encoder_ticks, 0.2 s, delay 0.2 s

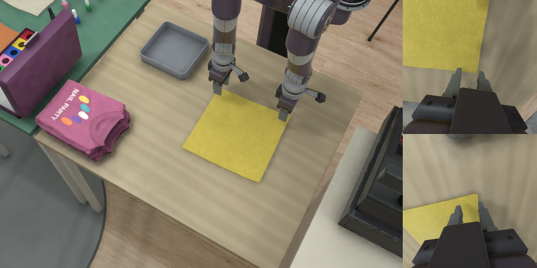R joints -25 57 37 98 0 -12 116, 304 -76 55, 0 0 -100, -100 2 0, 38. L joints -7 52 47 99 0 -17 -84, 289 161 56, -1 0 -100, -100 1 1, 38. Torso joints 885. Base. Camera 1090 299 1300, -42 -24 -88, -50 87 0
1765,2693,2467,3167,2048,1912,3369,38,1969,2638,2579,3169,2048,1857,1096,38,885,0,0,2048

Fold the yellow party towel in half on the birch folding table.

1766,2771,2464,3096,2049,1912,3335,38,1974,2717,2577,3096,2057,1850,1116,38,885,0,0,2048
